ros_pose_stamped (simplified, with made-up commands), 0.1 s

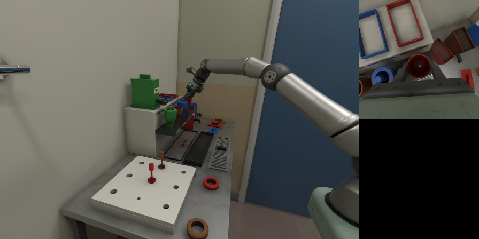R 700 -435 231, 49 -12 -87, -24 -97 0, 57. Base. Camera 438 548 437, 28 -91 -31, -95 -31 3
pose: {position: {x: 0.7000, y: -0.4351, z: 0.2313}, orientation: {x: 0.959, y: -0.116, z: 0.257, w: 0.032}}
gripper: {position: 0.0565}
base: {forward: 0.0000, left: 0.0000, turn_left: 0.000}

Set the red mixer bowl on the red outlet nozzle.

pose: {position: {x: 0.6995, y: -0.4349, z: 0.2210}, orientation: {x: 0.959, y: -0.116, z: 0.257, w: 0.031}}
gripper: {position: 0.0465}
base: {forward: -0.0002, left: 0.0000, turn_left: 0.000}
